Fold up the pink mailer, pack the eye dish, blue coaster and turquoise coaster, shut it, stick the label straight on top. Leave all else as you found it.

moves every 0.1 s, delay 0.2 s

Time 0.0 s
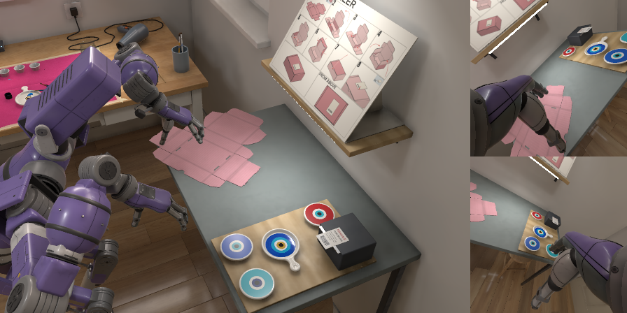C541 R451716438500600500600500510096t515488623i521606624m504606625r487607622e400703374 L456727530500600500401500490096t515512623i521394624m504394625r487393622e411696599

hold
R500498500 L500498500
R500494500e503498501 L499494500e503503499
R499488500e505495502 L499488500e505502497
R499482500e506491502 L500482500e505498497
R500477500e505486503 L500477500e504492497
R500476500e506485503 L500475500500500499500e503490496
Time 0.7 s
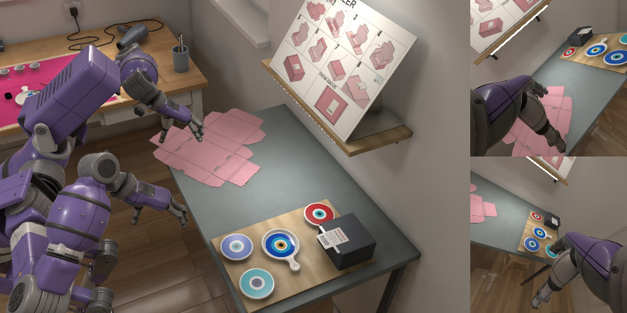C541 R451713438500600500600500510096t515488623i521606624m504606625r487607622e402701375 L456724530500600500401500490096t515512623i521394624m504394625r487393622e412696598

R500476500500500499500e505484504 L500476500e503488496
R500475500e504482503 L500475500e502485496
R500476500e502481502 L500477500e501484496
R500476500e503480503 L500476500e501483496
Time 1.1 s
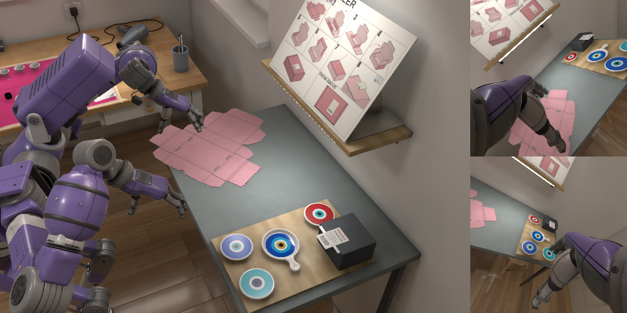C541 R451703438501600500599499510096t515488623i521606624m504606625r487607622e404694376 L456713530501600500401501490096t515512623i521394624m504394625r487393622e413691596

R500476500e503480503 L500476500e500482496
R500477500e502480503 L500477500e500483497
R500480500e502483502 L500480500e500485497
R500478500e503482503 L500478500e501484497
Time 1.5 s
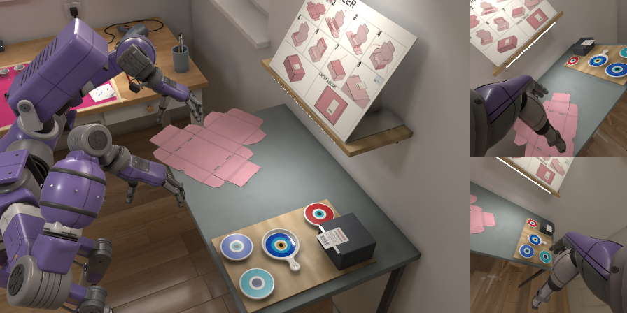C541 R451693438501600500599499510096t515488623i521606624m504606625r487607622e405686377 L455704530501600500401501490096t515512623i521394624m504394625r487393622e413684595

R500477500e502480503 L500476500e500482497
R500477500e502481502 L500477500e500482497
R500479500e501482502 L500479500e500484497
R500482500e501484502 L500482500e499486498
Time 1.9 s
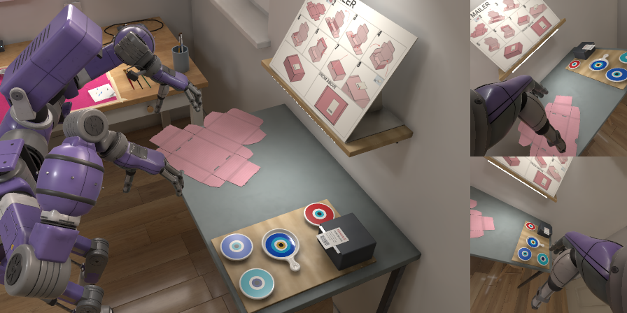C541 R451684438501600500600499510096t515488623i521606624m504606625r487607622e406679378 L456694530501600500401501490096t515512623i521394624m504394625r487393622e413677594

R500483500e501485502 L500482500e499486497
R500479500e501482502 L500480500e499484497
R500479500e500482502 L500480500e499485497
R500482500e501484502 L500482500e499487497
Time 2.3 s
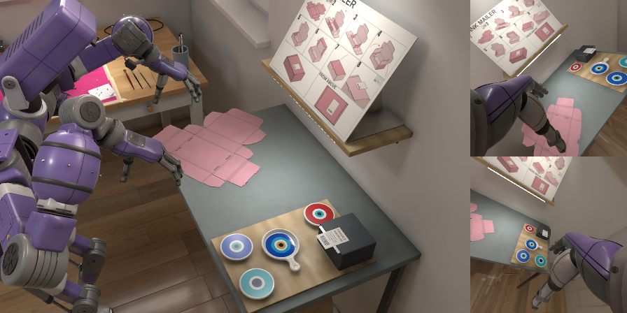C541 R451676438501600500599499510096t515488623i521606624m504606625r487607622e406672379 L455686530501600500401501490096t515512623i521394624m504394625r487393622e413671593

R500483500e501485503 L500482500e499487496
R500485500e500486502 L501486500e498489496
R501489500e497487501 L501489500e497491497
R501495500500500501500 L501495500500500501500e499497496
